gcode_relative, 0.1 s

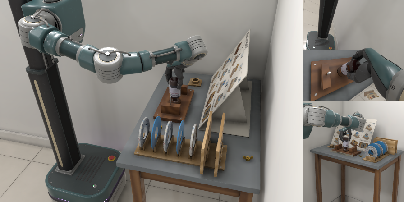R 557 15 893, -1 0 -100, -79 61 1, 39, tips 16 19 124, 23 73 125, 6 73 125, -10 43 56, -22 41 51. Base. Camera 841 -1023 1540, -29 77 -56, 95 32 -5

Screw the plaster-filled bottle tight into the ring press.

G91 G1 X-0.6 Y0.8 Z-1.1 A0.0 B0.0 C-8.0 S23.9
